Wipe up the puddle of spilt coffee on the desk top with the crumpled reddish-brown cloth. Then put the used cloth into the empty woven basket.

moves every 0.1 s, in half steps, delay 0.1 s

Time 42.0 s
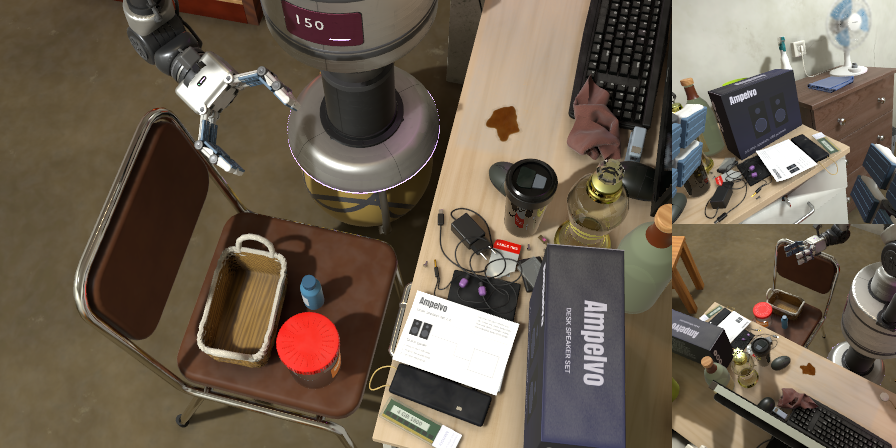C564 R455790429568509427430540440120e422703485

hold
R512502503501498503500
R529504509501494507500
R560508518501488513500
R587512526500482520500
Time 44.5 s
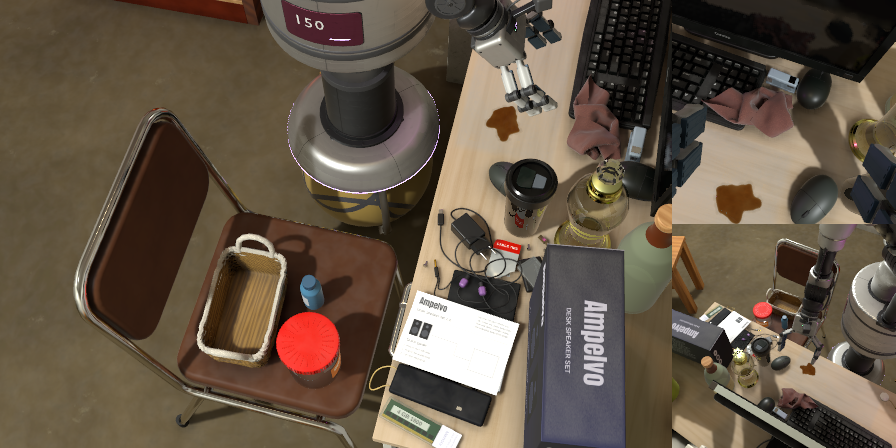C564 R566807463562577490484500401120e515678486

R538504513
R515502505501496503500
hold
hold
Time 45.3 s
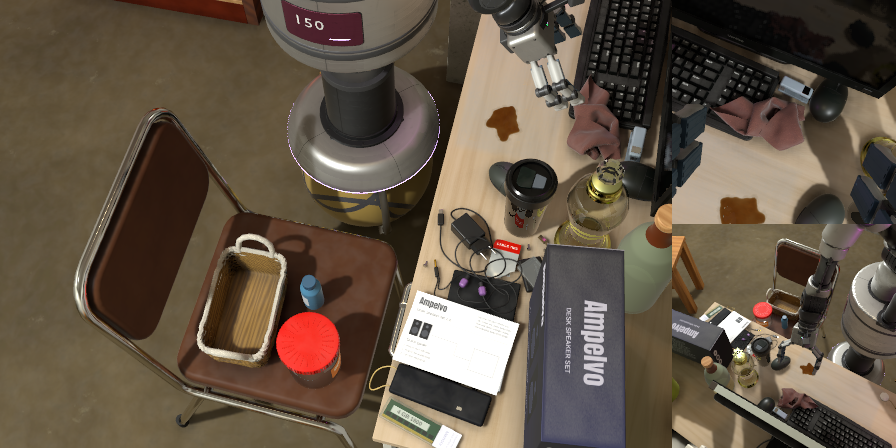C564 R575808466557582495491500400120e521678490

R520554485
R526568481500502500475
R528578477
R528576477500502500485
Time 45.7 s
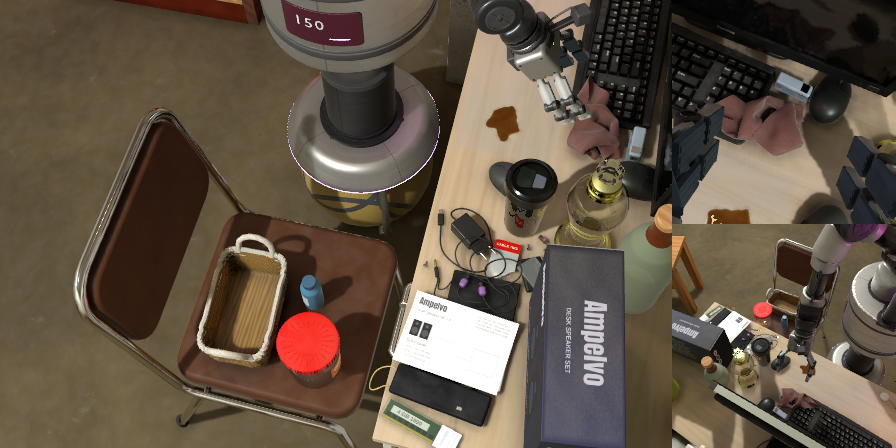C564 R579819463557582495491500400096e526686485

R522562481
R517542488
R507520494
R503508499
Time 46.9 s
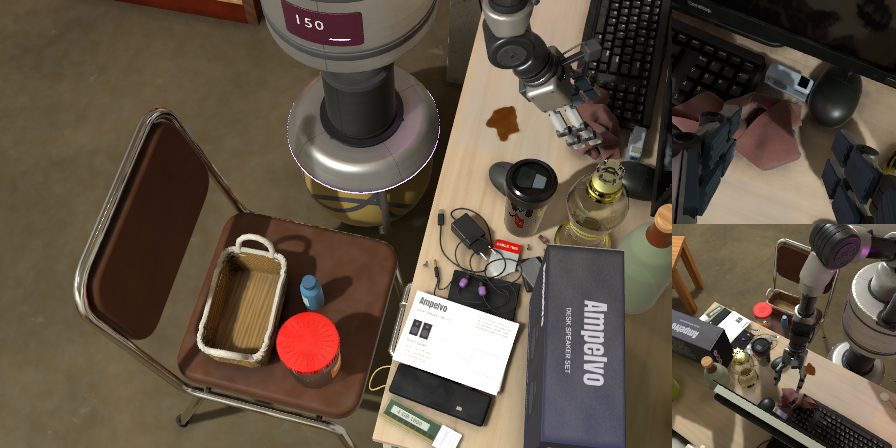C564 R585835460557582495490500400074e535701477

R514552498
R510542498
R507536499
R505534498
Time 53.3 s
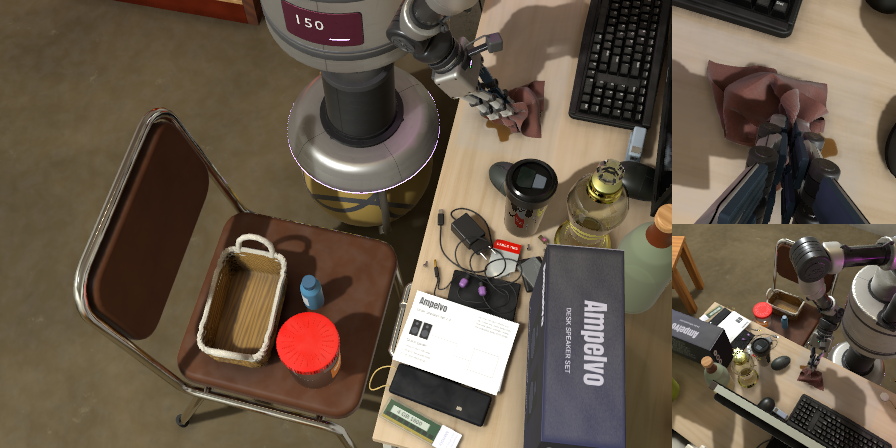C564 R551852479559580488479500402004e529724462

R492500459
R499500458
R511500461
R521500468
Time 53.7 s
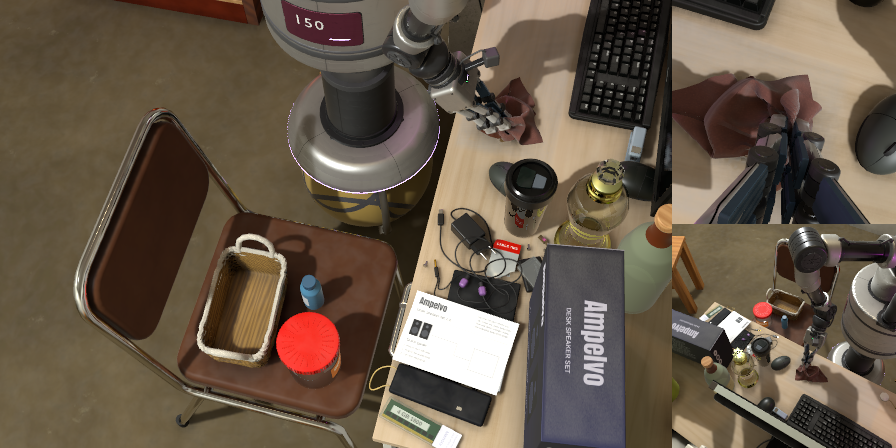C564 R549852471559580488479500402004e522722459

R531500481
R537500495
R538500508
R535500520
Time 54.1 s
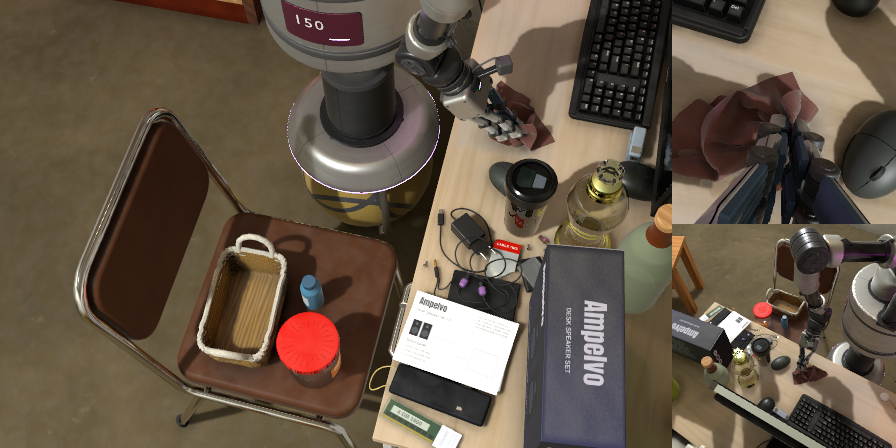C564 R555852467559580488479500402004e525720460

R529500528
R522500534
R516500538
R508500541
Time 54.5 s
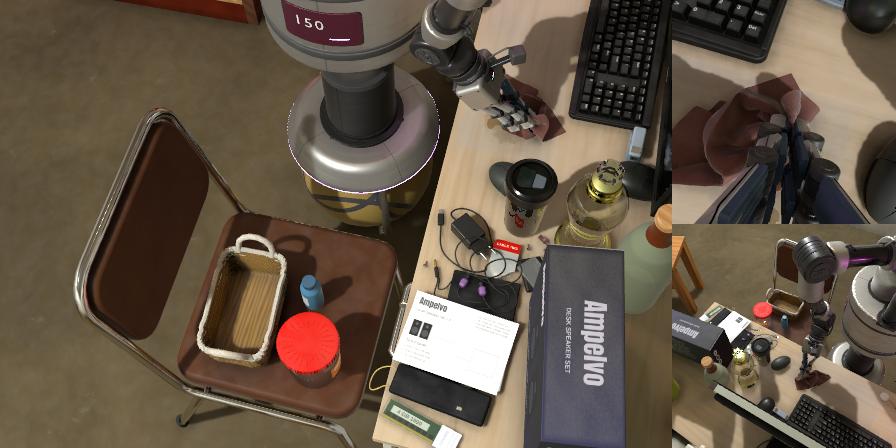C564 R560852473559580488479500402004e532720465

R497502540
R487502538
R476500524
R467500514
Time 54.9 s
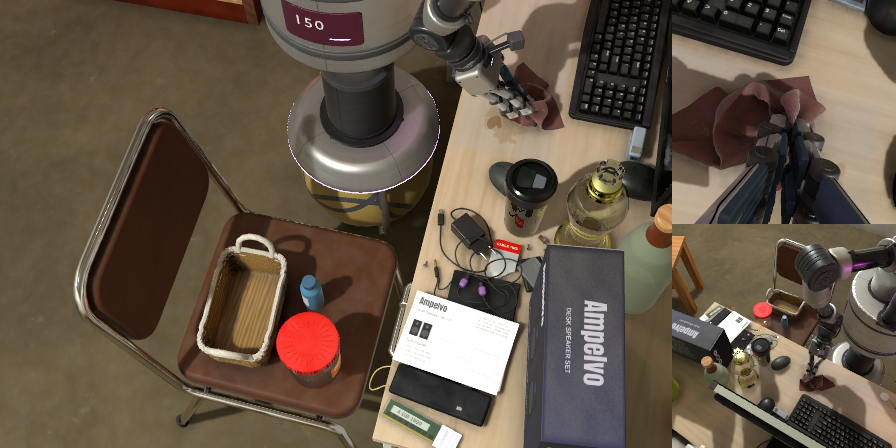C564 R560852479559580487479500402004e537722469

R462500496
R464500484
R471500472
R479500464
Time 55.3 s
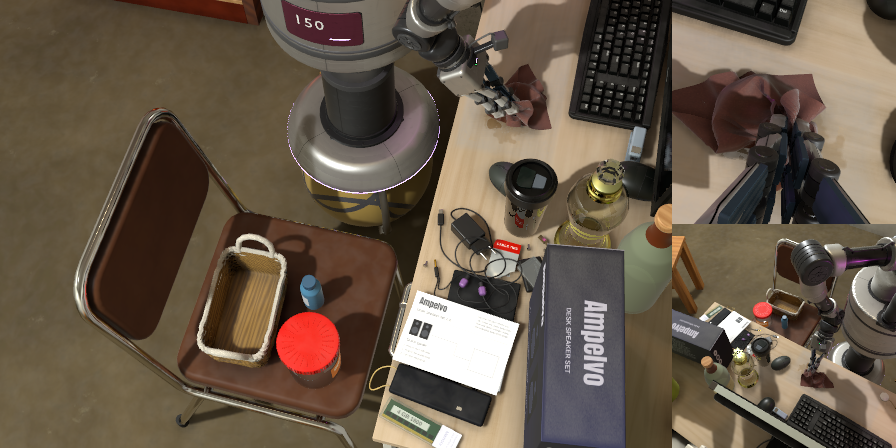C564 R553852479559580488479500402004e532723464

R488500459
R495500458
R507500464
R521500472
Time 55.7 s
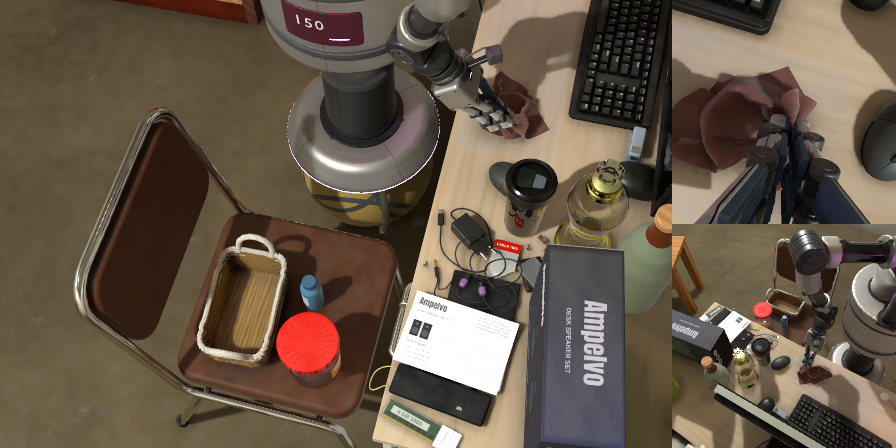C564 R551852472559580488479500402004e524722460

R531500490
R534500507
R530500522
R525500531
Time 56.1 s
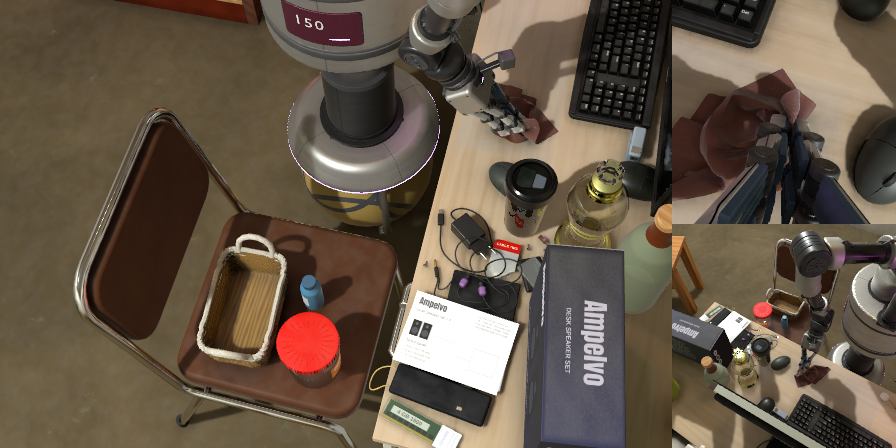C564 R555852470559580488479500402004e527720462

R514502537
R504502539
R490500533
R481500522
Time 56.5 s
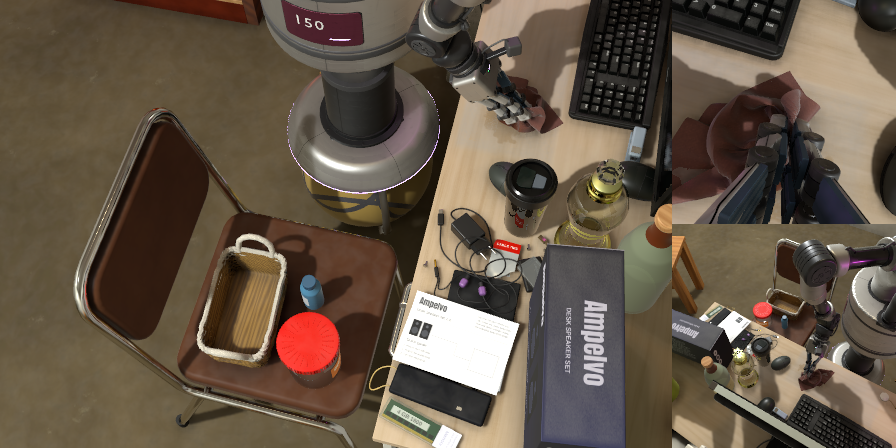C564 R558852477559580487479500402004e534721466

R484500510
hold
hold
R482502501
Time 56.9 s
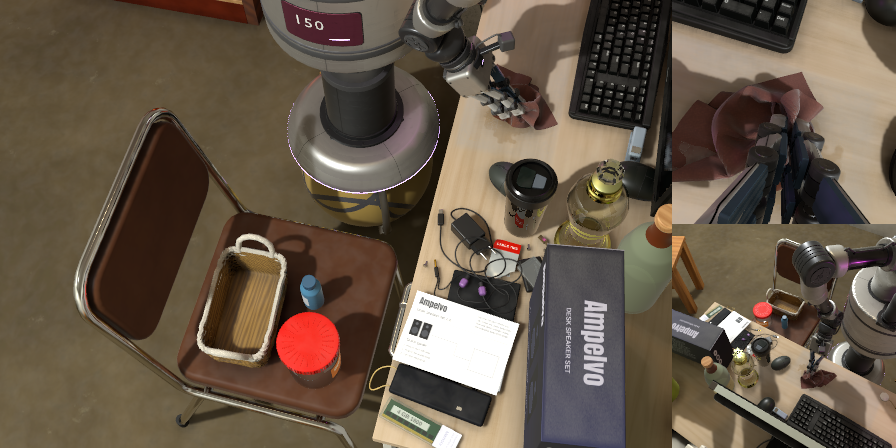C564 R556852479559580488479500402004e534723466

R466502498
R453502483
R453502463
R466502445
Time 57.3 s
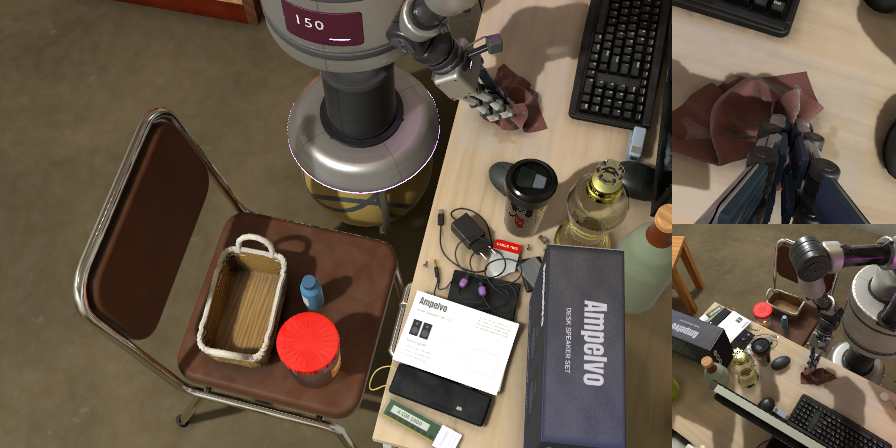C564 R550852477559580488479500402004e528724462

R485502436
R513500438
R538500449
R557502471
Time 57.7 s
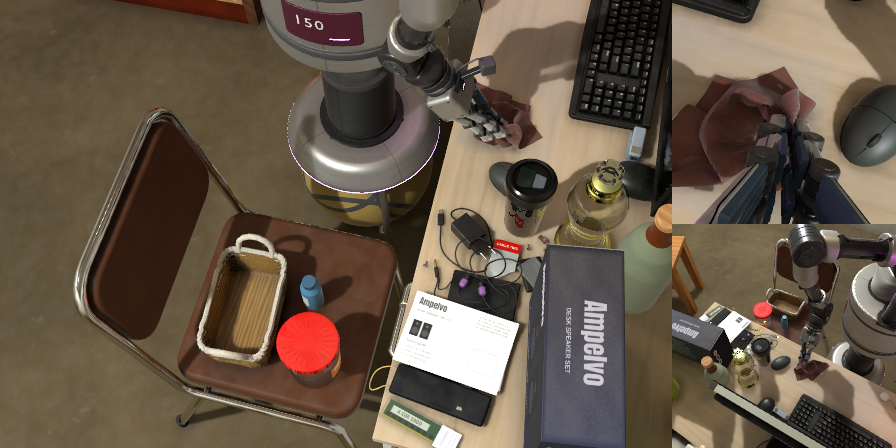C564 R547852468559580488479501402004e518721457

R564502494
R564502518
R559502535
R547502552
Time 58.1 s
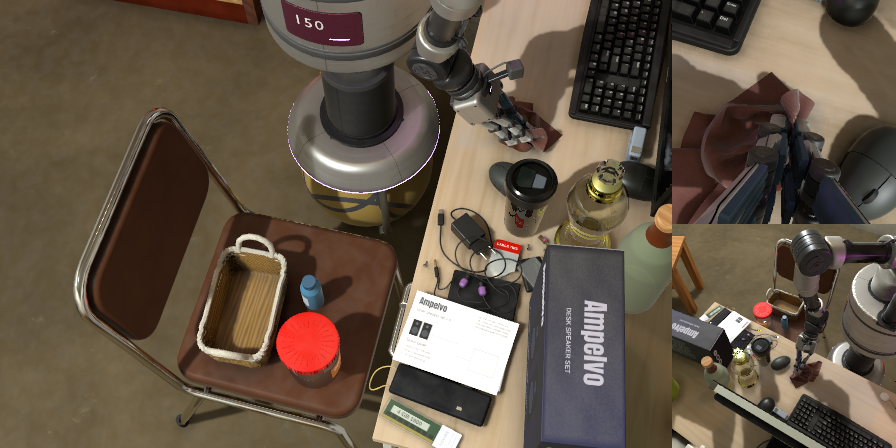C564 R558852465558580488479500402004e527719462

R533502563
R514502570
R497502571
R476502564
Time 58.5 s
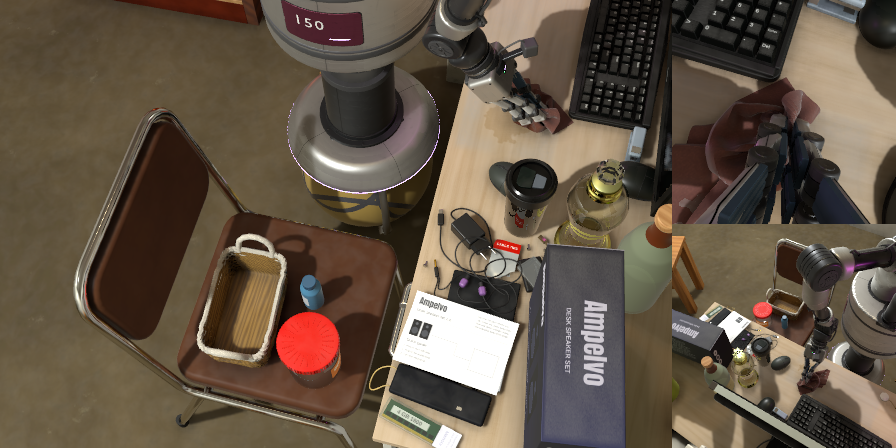C564 R565852477559580487479500402004e539720470

R458502554
R444502532
R435500508
R433502483
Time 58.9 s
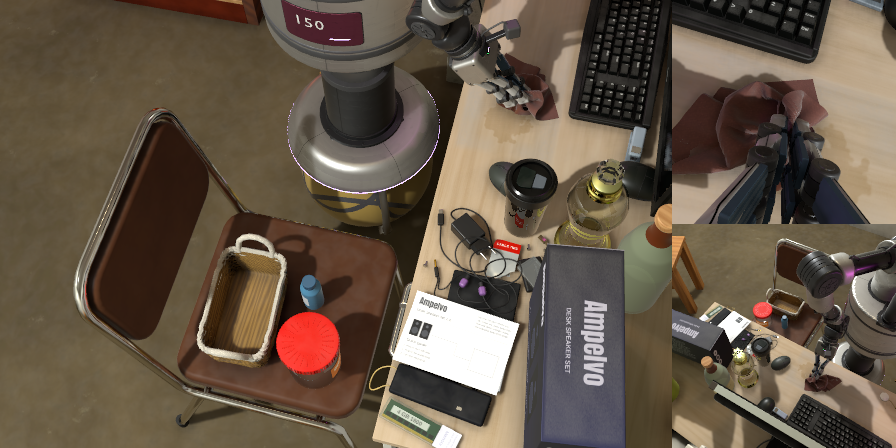C564 R558852485559580487479500402004e541724471

R441502465
R455502449
R469500438
R486500430
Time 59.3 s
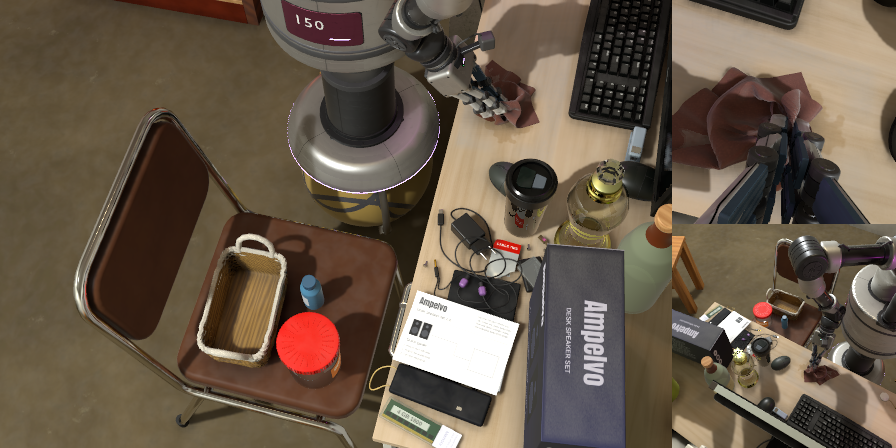C564 R547852479559580488479500402004e526725460

R504502432
R528502442
R548500458
R560500488
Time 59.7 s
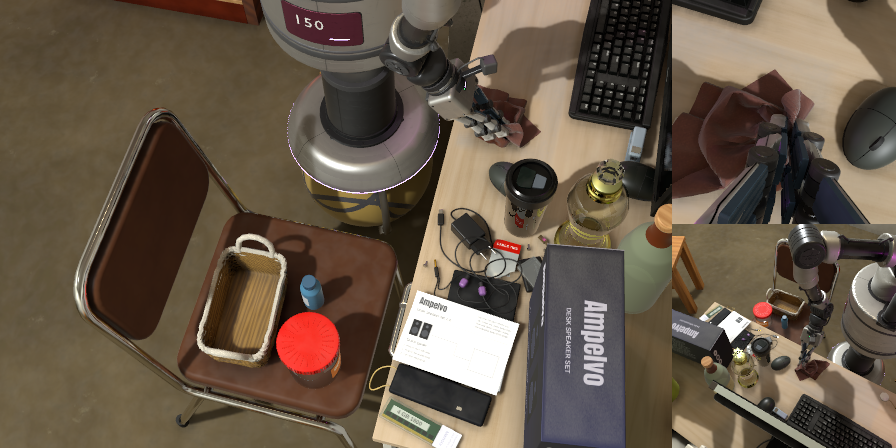C564 R549852467559580488480500402004e519721457

R563500515
R551502543
R536502556
R511502562
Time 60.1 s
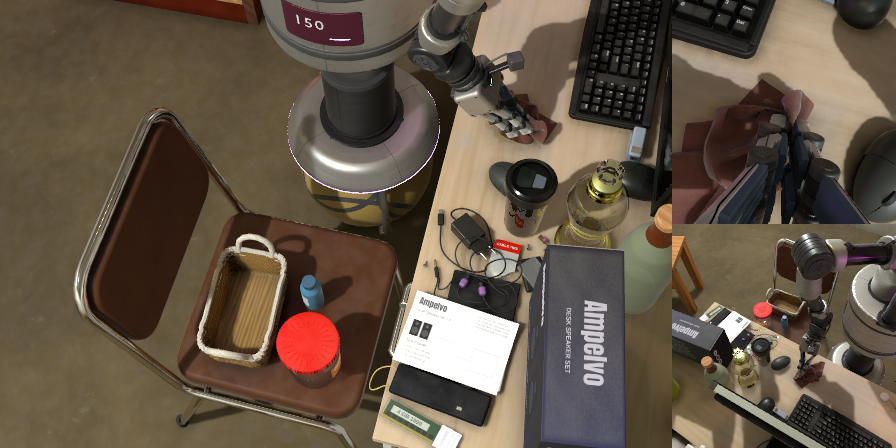C564 R559852469558580488479500402004e530720464

R490498561
R473476540
R466450517
R464422488500504500500
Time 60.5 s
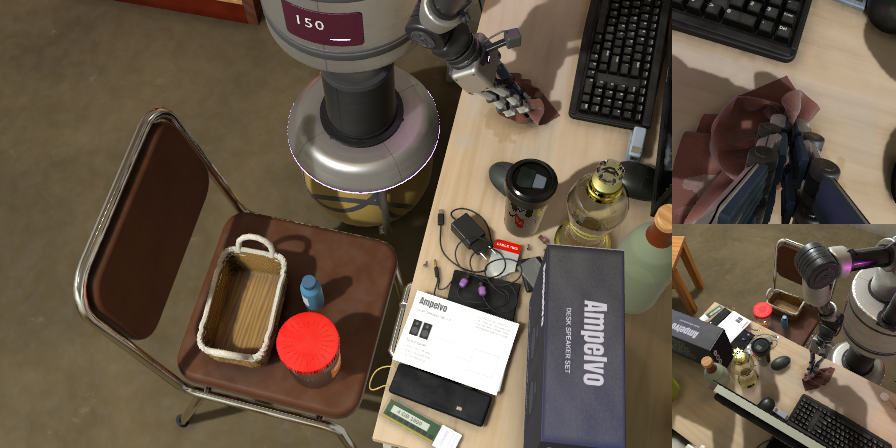C564 R558849480559580487479500402004e536721468

R458412472500510500500
R445418451502520501500
R430430431502528501500
R422442421502534501500
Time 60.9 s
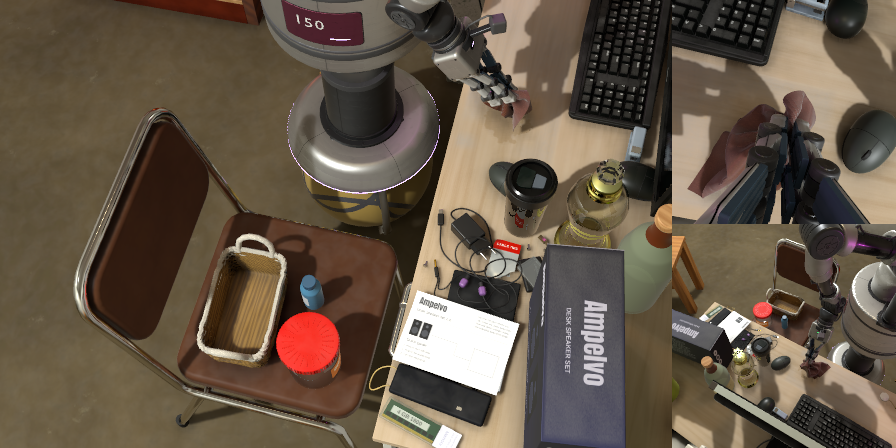C564 R549834474557580483471500404004e524705467

R421446418501536503500
R420448420501536503500
R421446418500536504500
R420448420501534503500
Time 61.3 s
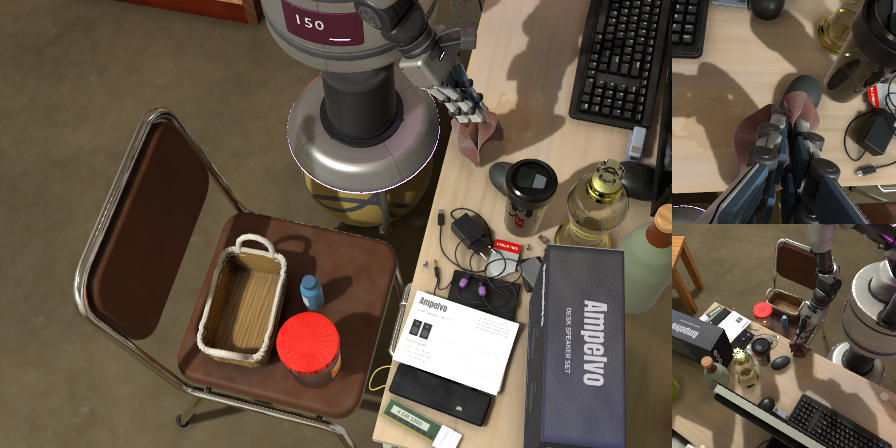C564 R533823458551581472450501413004e505691467

R426452425501532503500
R441462441499526502500
R460472458499520502500
R480486476
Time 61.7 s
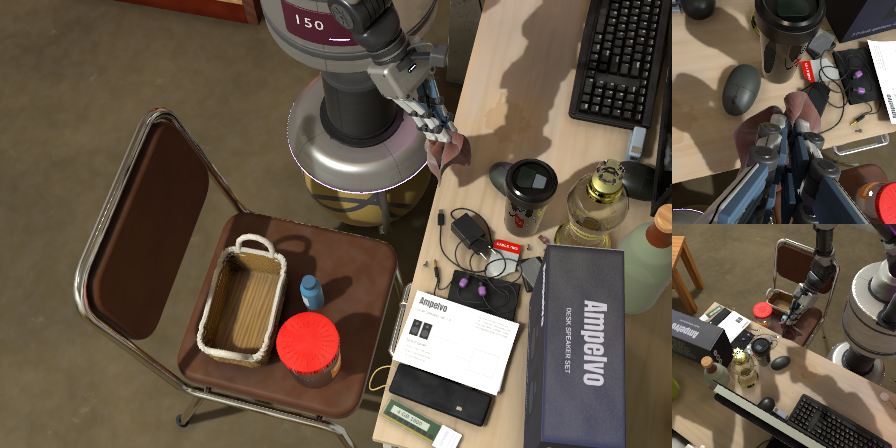C564 R521815445544582463435501424004e492681473

hold
hold
hold
hold
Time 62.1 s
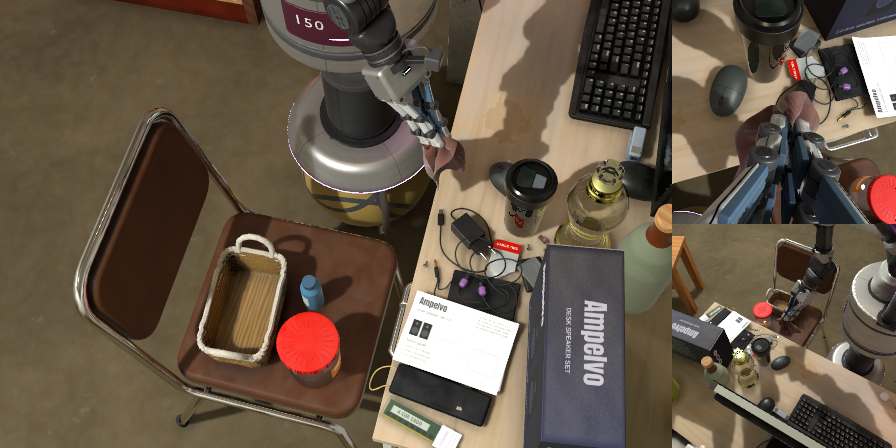C564 R519814443542582461432500426004e491679475

hold
hold
R500500500500502500500
hold
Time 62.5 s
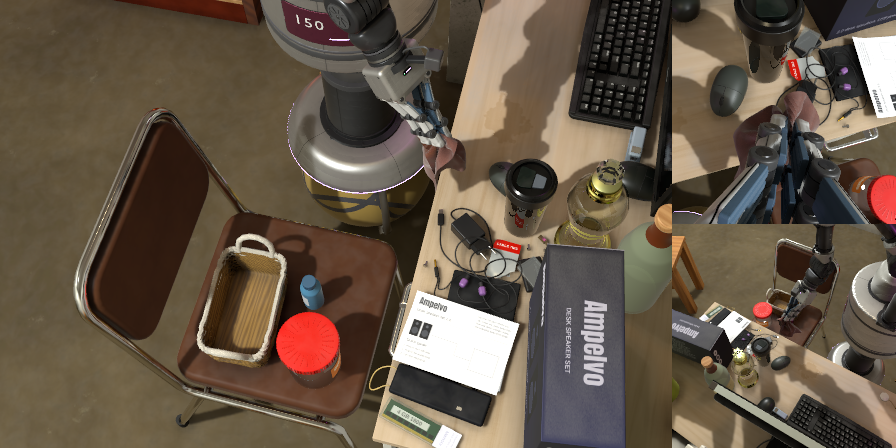C564 R519814443542582461432500426004e491679475

hold
hold
hold
hold
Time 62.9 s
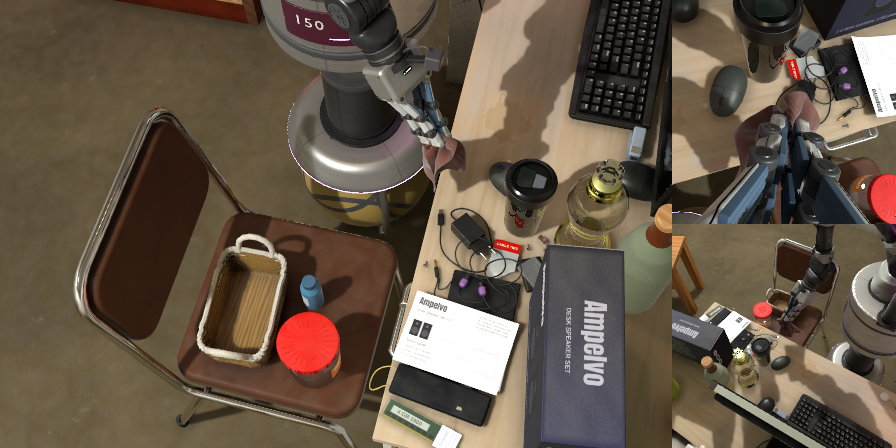C564 R519814443542582461432500427004e491679475

hold
hold
hold
hold
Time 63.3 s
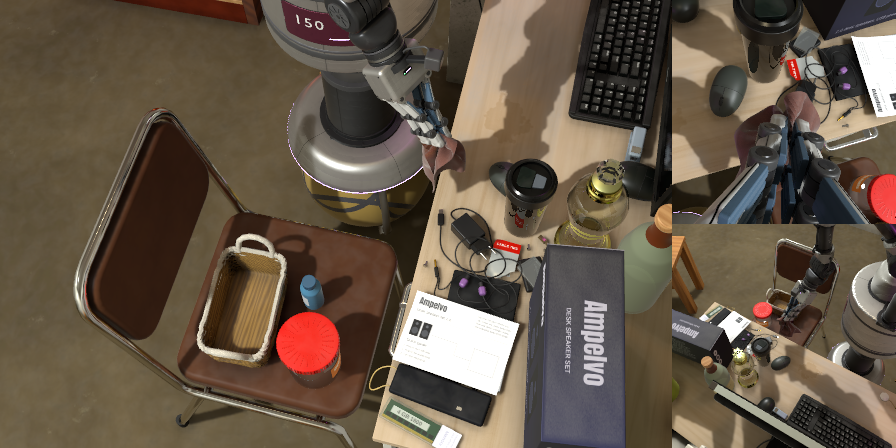C564 R519814443542582461432500427004e491679475

hold
R484504493500504500500
R463508481500510500500
R435516464502518501500
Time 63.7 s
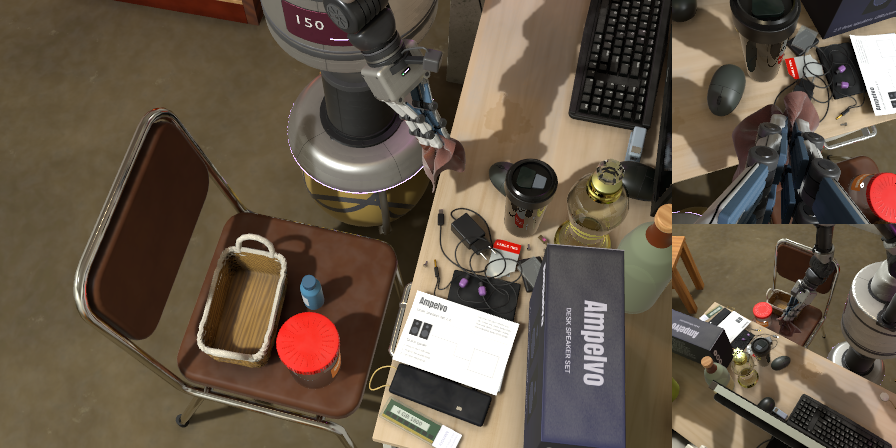C564 R517814442541582460431500428004e491679475

R414522452502524501500
R399530448501530503500
R392536447501532503500
R392542452501534503500
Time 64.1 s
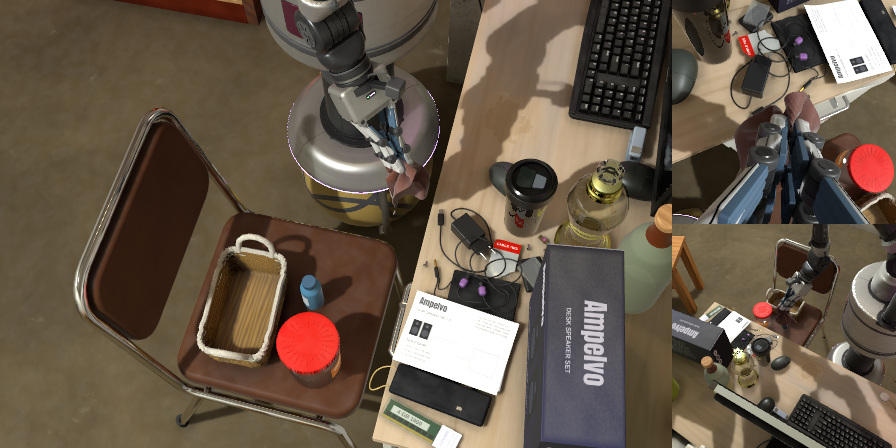C564 R504818435536582456422501437004e481683470

R392546452501534503500
R394554459502534501500
R395560461502534501500
R394566468502534501500
